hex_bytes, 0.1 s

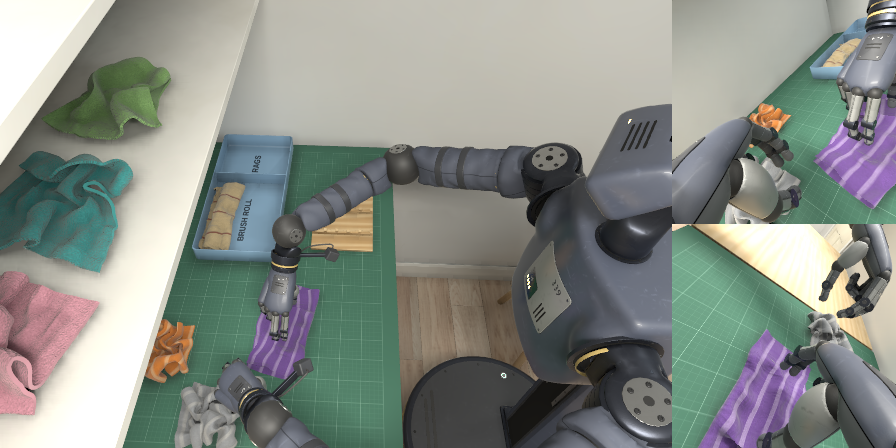R -112 1005 531, 0 100 -1, -25 -1 -97, 80, tips 15 0 124, 24 94 126, 6 94 125, -10 40 66, -22 40 59. L -170 946 359, 2 95 31, 78 17 -60, 29, tips 15 -25 124, 23 -69 125, 7 -69 125, -10 -40 66, -22 -39 59. Base. Camera 1840, 0 78 63, 100 0 0

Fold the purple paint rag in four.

7F17BB8157A87F87FD42980786E8068007D28068007D28008008017F3800800800800800800800800800B0C800800800800800800800800800800800800800800800800800800
